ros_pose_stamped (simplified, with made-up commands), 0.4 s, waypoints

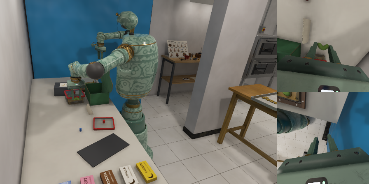R 422 -339 220, 1 0 -100, 88 -48 0, 31. L 339 354 114, 0 1 -100, 81 59 0, 38. Base. Camera -213 1455 715, 11 -91 -40, -98 -16 10
right_pose: {position: {x: 0.4219, y: -0.3393, z: 0.2196}, orientation: {x: 0.860, y: 0.510, z: 0.003, w: 0.001}}
right_gripper: {position: 0.0311}
left_pose: {position: {x: 0.3389, y: 0.3540, z: 0.1144}, orientation: {x: -0.454, y: -0.891, z: -0.004, w: 0.003}}
left_gripper: {position: 0.0375}
base: {forward: 0.0000, left: 0.0000, turn_left: 0.000}

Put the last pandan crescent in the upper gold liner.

right_pose: {position: {x: 0.4218, y: -0.3394, z: 0.2195}, orientation: {x: 0.860, y: 0.510, z: 0.004, w: 0.000}}
left_pose: {position: {x: 0.3985, y: 0.2133, z: 0.1233}, orientation: {x: -0.500, y: -0.866, z: -0.001, w: 0.000}}
left_gripper: {position: 0.0360}
base: {forward: 0.0000, left: 0.0002, turn_left: 0.000}
